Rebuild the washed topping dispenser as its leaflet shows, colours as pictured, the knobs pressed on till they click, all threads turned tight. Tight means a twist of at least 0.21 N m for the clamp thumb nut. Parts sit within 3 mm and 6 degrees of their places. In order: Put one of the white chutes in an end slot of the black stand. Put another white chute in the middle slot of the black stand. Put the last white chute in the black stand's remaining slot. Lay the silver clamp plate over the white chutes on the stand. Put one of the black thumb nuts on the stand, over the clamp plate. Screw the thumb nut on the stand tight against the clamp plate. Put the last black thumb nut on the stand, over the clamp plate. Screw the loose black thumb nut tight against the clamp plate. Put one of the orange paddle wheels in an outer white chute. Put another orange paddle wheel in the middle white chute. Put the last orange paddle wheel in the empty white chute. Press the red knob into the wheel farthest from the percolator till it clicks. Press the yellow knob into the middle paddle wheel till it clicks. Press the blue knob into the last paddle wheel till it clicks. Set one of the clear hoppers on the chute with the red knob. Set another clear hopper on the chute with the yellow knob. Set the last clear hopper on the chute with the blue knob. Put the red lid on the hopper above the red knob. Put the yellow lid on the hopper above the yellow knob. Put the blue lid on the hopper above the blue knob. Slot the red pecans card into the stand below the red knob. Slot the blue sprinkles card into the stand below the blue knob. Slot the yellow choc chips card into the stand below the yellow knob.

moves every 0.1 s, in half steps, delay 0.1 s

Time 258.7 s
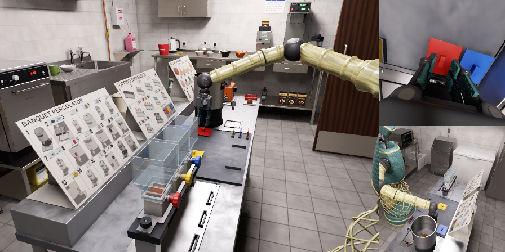C523 R522635591500600500404500529034e635535589

R501534498
R500542500
R500536500
R502526499
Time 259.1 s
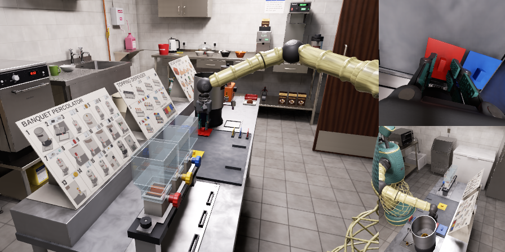C523 R521642592500600500404500529034e633538588

R502516499
R501506498
hold
R499498498500500500473
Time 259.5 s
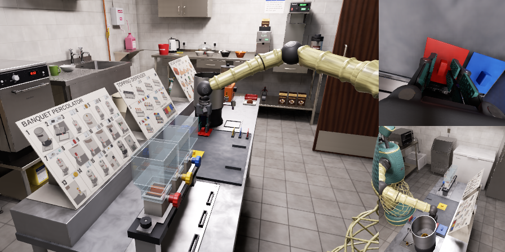C523 R522645591500600500404500529034e632539588

Re501508502
hold
R502500501
hold
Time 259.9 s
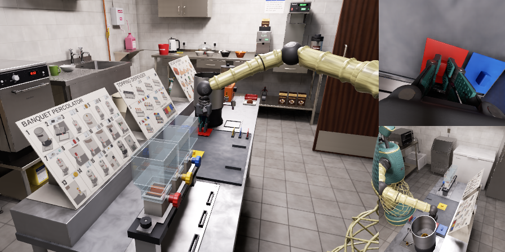C523 R522645591500600500404500529015e633540588

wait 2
R501486498
R501470498
R501448498
R501430498
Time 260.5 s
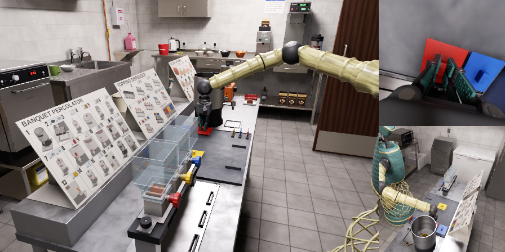C523 R522641592500600500404500529015e634537589

R500412494e516470502
R497400489
R496398478
R491400464
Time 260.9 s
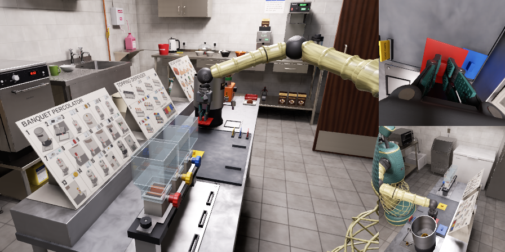C523 R522625591499600500404499529015e637532589

R488408447e497460487
R486420432e490466485
R483436419e482468481
R477446409e476466475
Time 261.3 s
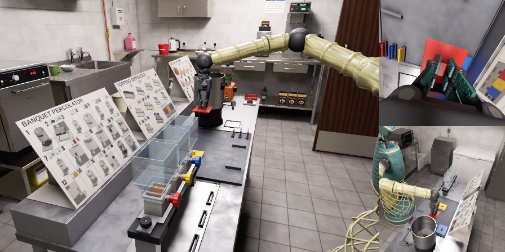C523 R519604578499600500404499529015e636521585

R476454398e471468471
R477458396e467472470
R479462397
R477464396
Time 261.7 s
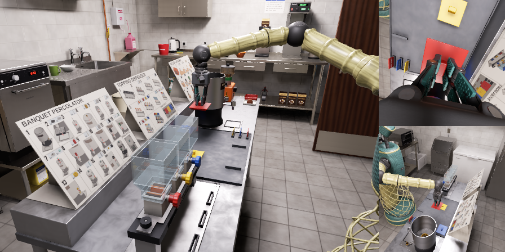C523 R514594557500600501404500529015e630514579

R477464396e461472460
R475462394e461476460
R477462394e460474458
R477464394e459472453
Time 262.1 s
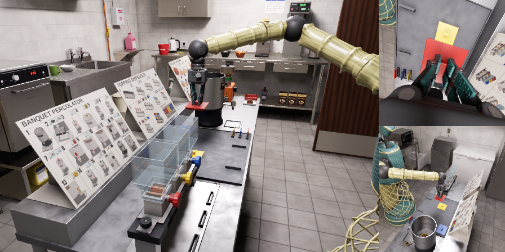C523 R509587535500600500404500529015e621508570

R477464394e459474452
R477464396e458476447
R477462396e459476445
R477464396e460478443
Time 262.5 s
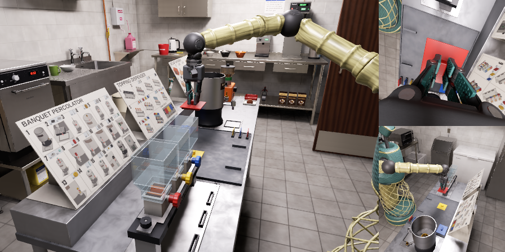C523 R504579512500600500404500529015e612502558

R477464396e460478441
R477464396e459480437
R477464396e460482435
R477464396
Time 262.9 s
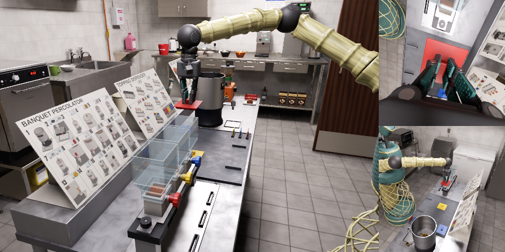C523 R500572493500600500404500529015e606499548

R479464397
R479464397e464486428
R477464394e462490425
R477464396e465490422
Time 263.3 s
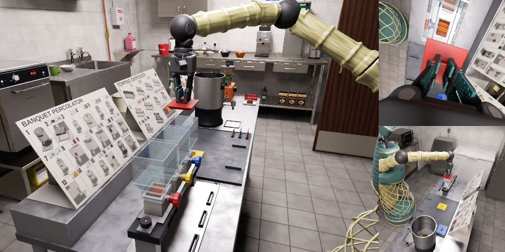C523 R494564467500600500404500529015e595494528

R477464396e466492418
R477464394e467496414
R477464396e470496413
R477466396e473498410
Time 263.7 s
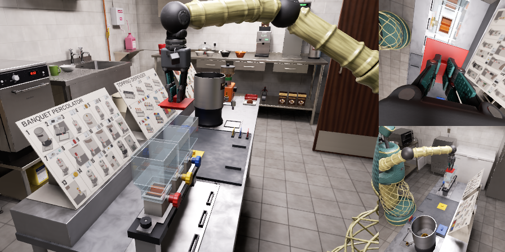C523 R490557448500600500404500529015e590493515

R479466397e474502406
R479466397e475506402
R477470396e476512398
R479478397
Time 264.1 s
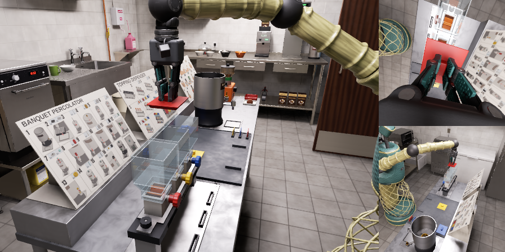C523 R484548423500600500404500529015e583495488

R480498405
R481518416
R485540434
R488554451
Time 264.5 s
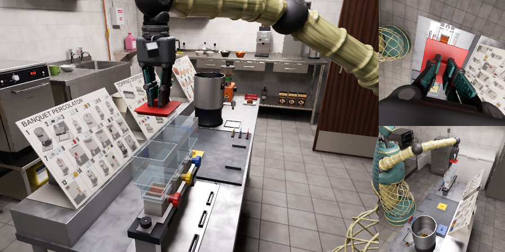C523 R480549403500600500404500529015e579500469

R491560471e485534488
R496562484
R499552496
R501538498
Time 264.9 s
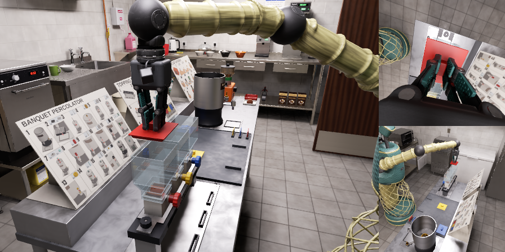C523 R479563397500600500404500529015e576506468

R502522499
R500510500
R500502500
hold
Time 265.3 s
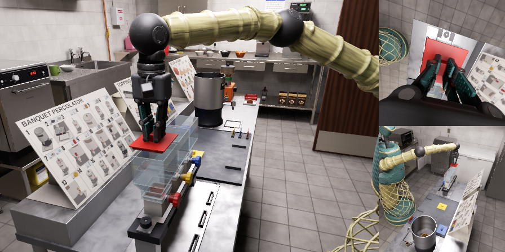C523 R479567397500600500404499529015e576507468

hold
hold
R501508498
R501518496
R501522496
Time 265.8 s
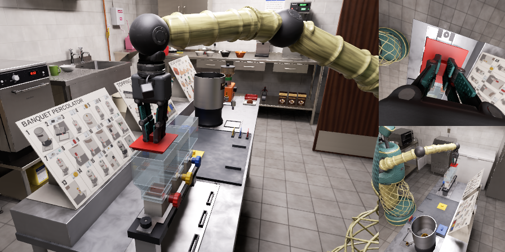C523 R479568397500600500404500529015e576508468

R501518498
R500516500
R499514502
R500510500
